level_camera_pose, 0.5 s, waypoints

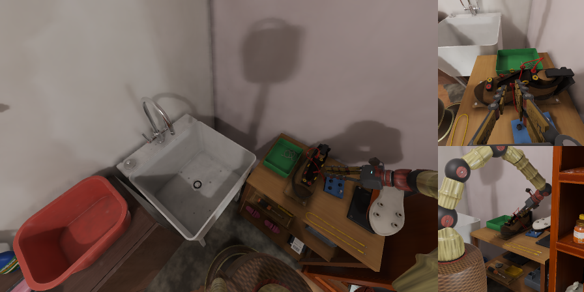R 533 689 339, -57 68 46, 63 0 78, 21. Base. Head 39 54. Camera 842, 0 81 59, 100 0 0
R633672335443568546563500578021 B500500500 E500500

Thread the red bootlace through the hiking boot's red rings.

R630667337470595510529499596021
